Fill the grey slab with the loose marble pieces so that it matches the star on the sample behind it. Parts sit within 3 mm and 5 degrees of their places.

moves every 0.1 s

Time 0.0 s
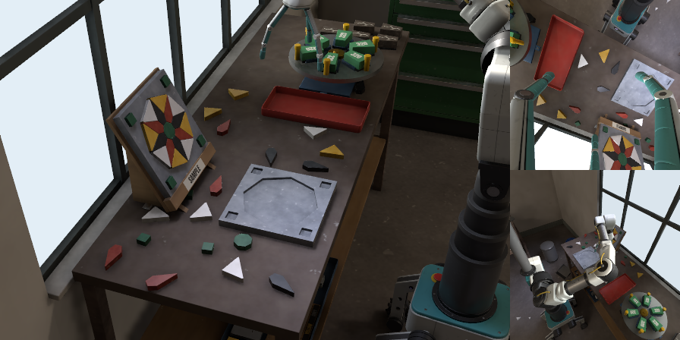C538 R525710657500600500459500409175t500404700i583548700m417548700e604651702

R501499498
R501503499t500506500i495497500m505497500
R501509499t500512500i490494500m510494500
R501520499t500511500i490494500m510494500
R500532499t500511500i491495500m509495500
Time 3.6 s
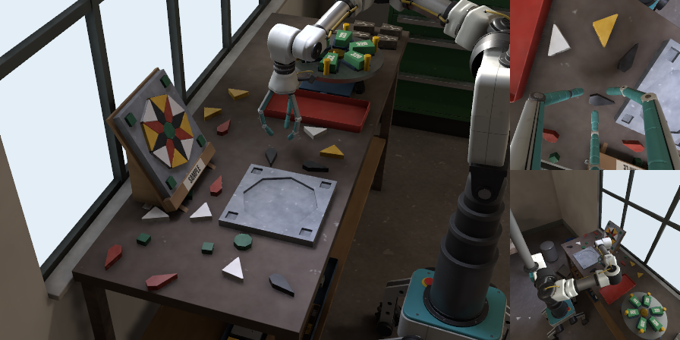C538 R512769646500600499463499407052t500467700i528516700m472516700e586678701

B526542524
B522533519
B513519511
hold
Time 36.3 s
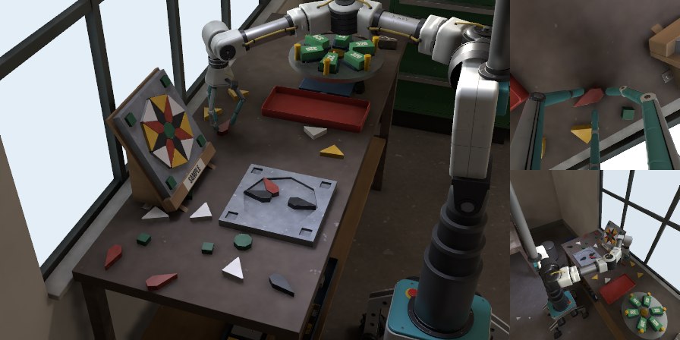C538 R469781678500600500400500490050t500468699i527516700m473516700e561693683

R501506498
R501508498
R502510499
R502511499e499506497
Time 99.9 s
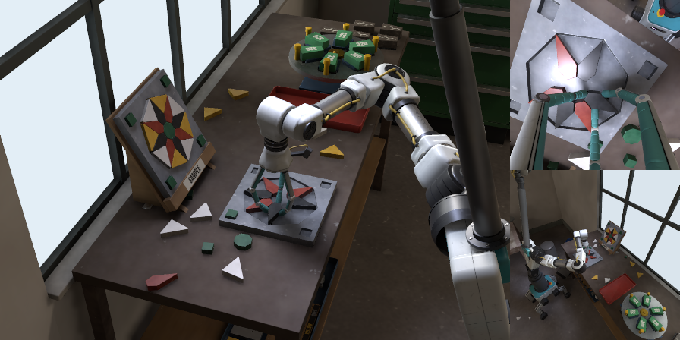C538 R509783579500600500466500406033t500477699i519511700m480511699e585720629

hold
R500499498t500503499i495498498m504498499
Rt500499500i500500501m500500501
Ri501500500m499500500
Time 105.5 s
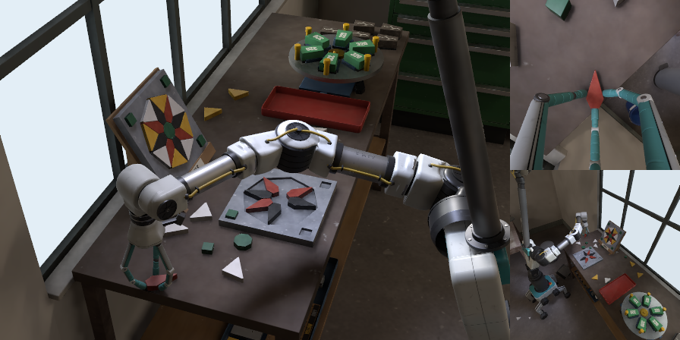C538 R435787518500600500490500401035t500476699i521512699m480512699e519717557

Rt500499500i501500500m504498500
Rt500502500i497498499m503498499
Rt500506498i491495497m507495497
Rt500505499i492496498m504497498
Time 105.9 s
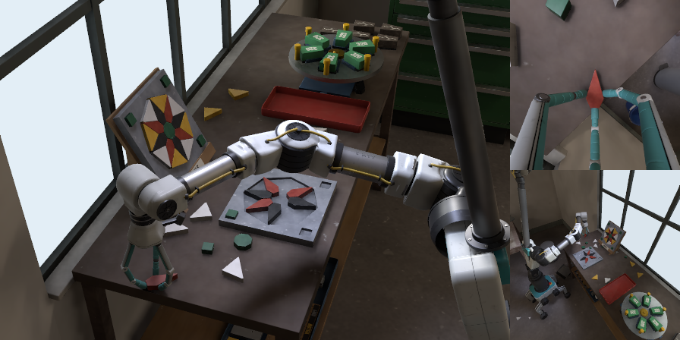C538 R435787518500600500490500401033t500477699i520512699m481511699e519717557

hold
Ri494496499
Ri495496499m505498499
hold
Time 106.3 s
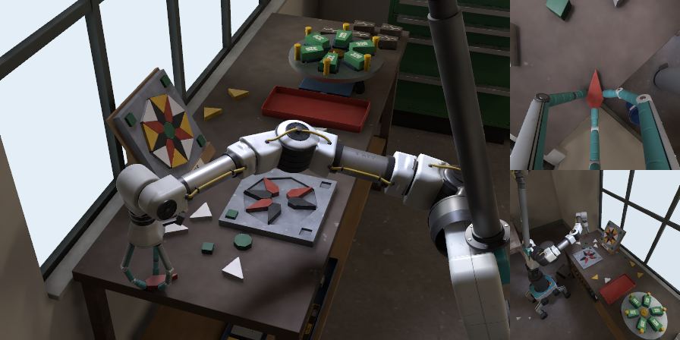C538 R435787518500600500490500401033t500477699i520512699m481511699e519717557

hold
R501492499t500505499i494495498
R502485500501501500500m505497499
R508476504501505500500
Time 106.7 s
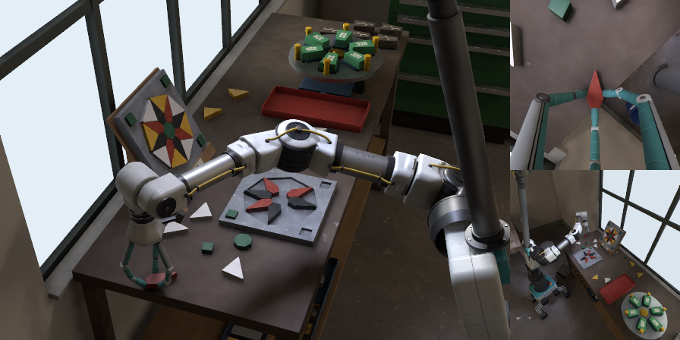C538 R435784518500600500489500401033t500477699i520512699m481511699e520716557

R516471510500510500500i493495498m506497499
R530472521500516500500m506497498e516481538
R542478531500521500500t500506498i492494497m507496497e524480555
R552486538500525500500m507496498e531481565
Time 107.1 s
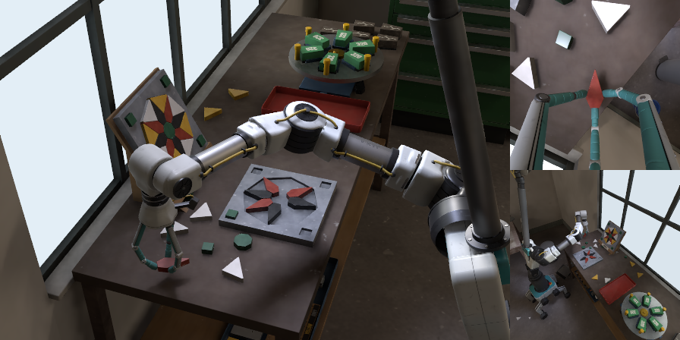C538 R444777525499600500472500404032t500477699i520511699m482511699e524710567

R557493540500528500500
R558497541500530499500
R559498541499531499500
R559498541499532499500
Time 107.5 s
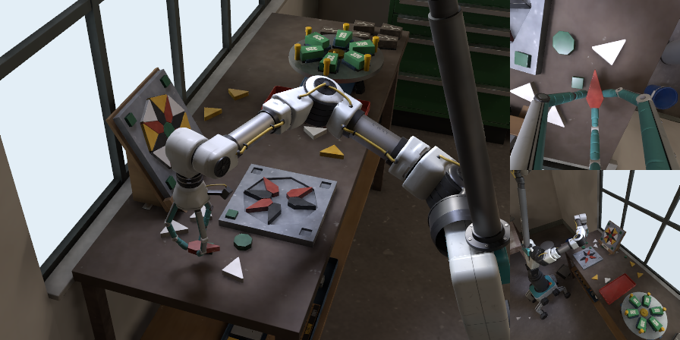C538 R461776538499600500443500418032t500477699i520511699m481511699e536706589

R559498541500532499500e546496553
R559499541500532499500e548497549
R558499541500532499500e550500547
R558499542500533499500
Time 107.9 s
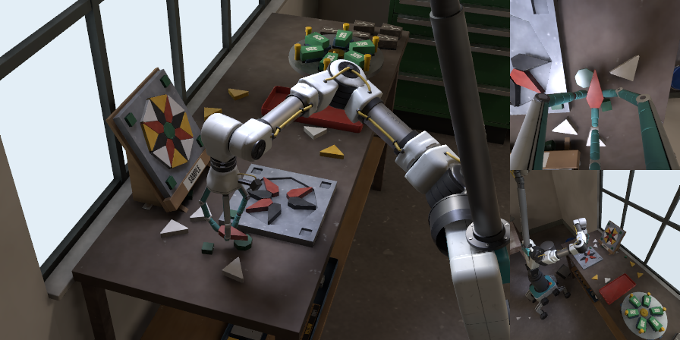C538 R479776552499600500418499442032t500477699i520511699m481511699e551705606

R558499542500533499500
R558499541500532499500
R559498541500531499500e558511536
R558499540500529499500
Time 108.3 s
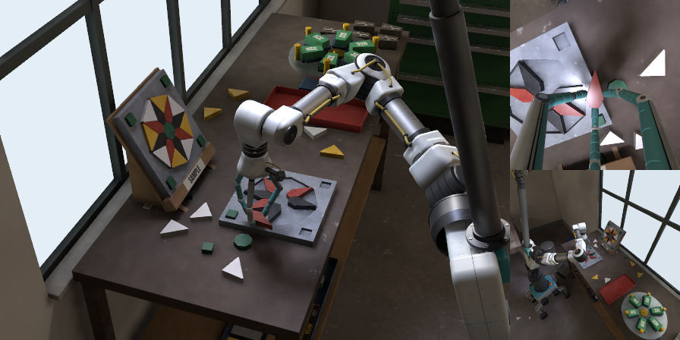C538 R497776566499600500403499474032t500477699i520511699m481511699e569707619

R556499539500527499500
R550500535500523499500
R542501529500519499500
R531503521500514500500
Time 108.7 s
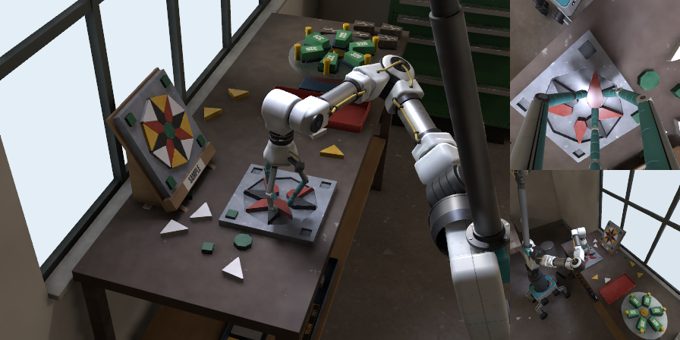C538 R511776576499600500400499496032t500477699i520511699m481511699e587713628

R521505514501510499500
R512504507
hold
R503500500
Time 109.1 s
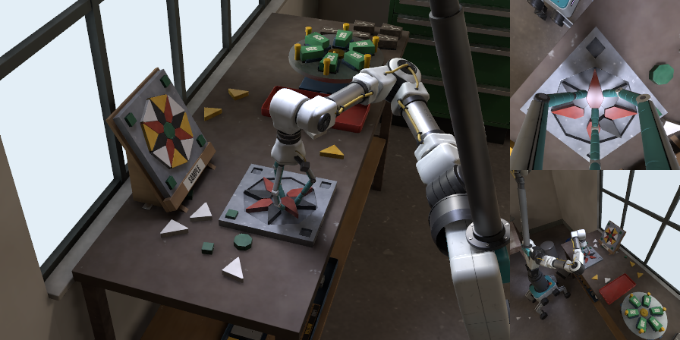C538 R516778580500600500400500505032t500477699i520511699m481511699e592717630

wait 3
R500499499
R500501499
R500502499i491493497m506497498
R501503498
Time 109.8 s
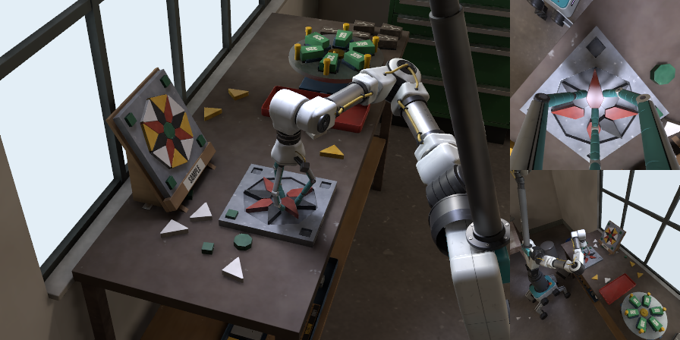C538 R516778580500600500400500505032t500477699i520511699m481511699e592717630

R501505498
R501507499
R501508499
R501508499500500501500
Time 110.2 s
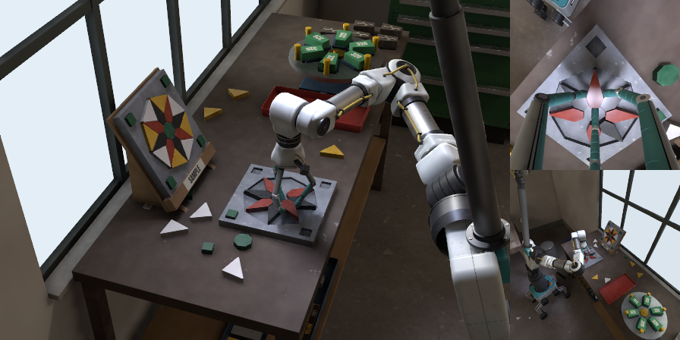C538 R517781580501600500400501505032t500477699i520511699m482511699e592718631

R501506499
R501505499
hold
hold
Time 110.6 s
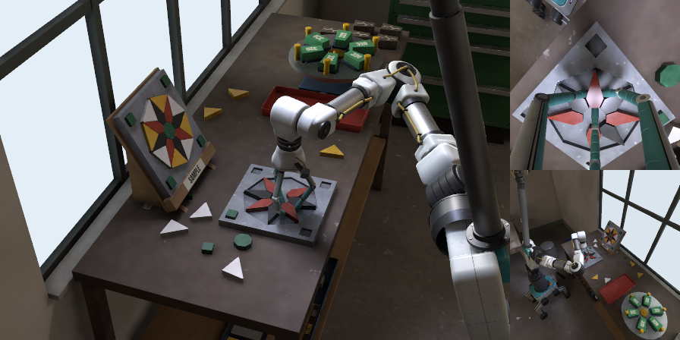C538 R517783580500600500400500505032t500477699i520511699m482511699e592719631

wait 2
Rt500503499i496497498m503498499
Rt500501500i500500501m500500501
Rt500499500i501500500m499501500
Rt500498500i501501500m499501500
R500499499t500498500i502501500m498501500
Rt500497500i502501500m497501500
